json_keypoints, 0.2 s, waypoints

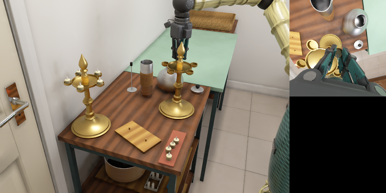R 623 -273 251, 0 -1 -100, -60 -80 1, 18. Camera 412 822 727, 27 -80 -53, -95 -33 0
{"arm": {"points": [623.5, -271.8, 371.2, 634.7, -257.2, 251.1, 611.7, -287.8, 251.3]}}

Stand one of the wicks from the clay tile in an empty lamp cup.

{"arm": {"points": [623.5, -271.9, 370.8, 639.0, -251.7, 250.7, 607.5, -293.5, 251.0]}}
